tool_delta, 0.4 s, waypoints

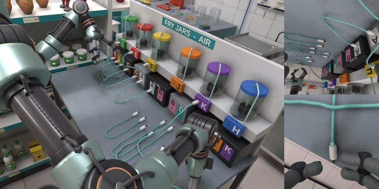R 209 622 367, 10 99 -13, 37 9 93, 23, tips 0 -21 129, 12 19 131, -12 20 131. L -131 447 907, 55 75 -37, 56 0 83, 126, tips 0 75 146, 12 -74 146, -12 -74 147. Base. Camera 1516, 4 59 81, 100 -7 0

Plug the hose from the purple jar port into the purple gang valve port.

R507504529488516500499t500499501i500500500m500500500 L500500500500500500499t500500500i500499500m500500500 B500500500
